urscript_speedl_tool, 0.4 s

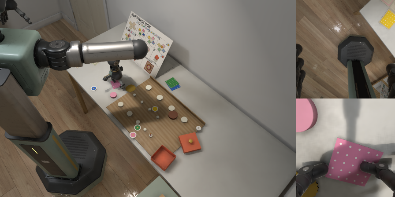R -199 1243 994, 0 100 0, -71 0 70, 47, tips 0 -35 136, 23 101 131, 0 29 136, -23 102 129. L -763 855 1157, 0 100 0, 100 0 -9, 126, tips 0 76 145, 23 -74 147, 0 -74 147, -23 -74 147. Base. Camera 1252, 1 82 58, 100 -1 0

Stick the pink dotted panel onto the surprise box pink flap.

speedl(in_tool([0.001, 0.000, 0.001, 0.00, 0.00, 0.00]), a=5) # right
rq_move(91) # right
set_thumb([0.000, -0.004, -0.009]) # right
set_index([0.000, 0.000, 0.000]) # right
set_middle([0.000, 0.021, -0.002]) # right
set_ring([0.000, 0.000, 0.000]) # right
speedl(in_tool([0.000, 0.000, 0.000, 0.00, 0.00, 0.00]), a=5) # left
rq_move(0) # left
set_thumb([0.000, 0.000, 0.000]) # left
set_index([0.000, 0.000, 0.000]) # left
set_middle([0.000, 0.000, 0.000]) # left
set_ring([0.000, 0.000, 0.000]) # left
set_base([0.000, 0.000, 0.000])
